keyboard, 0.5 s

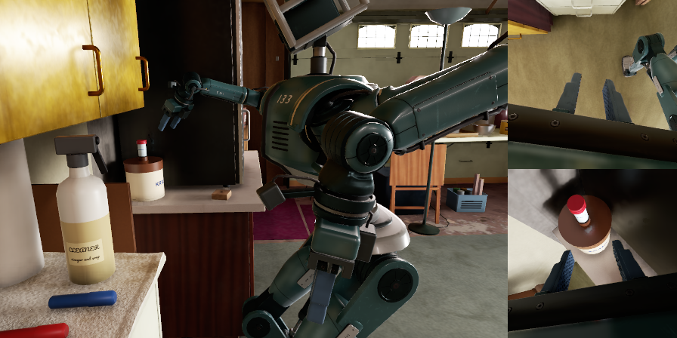R -333 166 1361, -55 77 32, 49 -1 87, 56. L 77 273 394, -17 99 4, 23 0 97, 32. Base. Camera 462, 0 24 97, 100 1 0

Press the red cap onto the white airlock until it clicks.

esc
